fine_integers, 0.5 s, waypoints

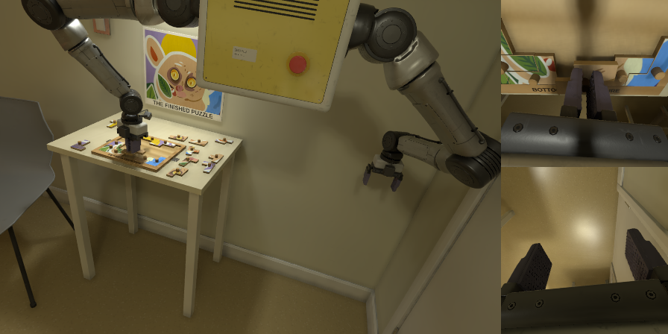R 325 -442 807, 0 0 -100, 0 -100 0, 94. L 170 467 806, 0 0 -100, -24 -97 0, 10. Base. Camera -719 -86 1340, 87 11 -49, 21 -97 14
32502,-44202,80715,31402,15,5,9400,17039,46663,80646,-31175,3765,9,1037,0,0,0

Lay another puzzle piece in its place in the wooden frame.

32510,-44189,80720,31404,15,4,9400,16966,46665,80068,-31174,3789,3,41,2,3,-1
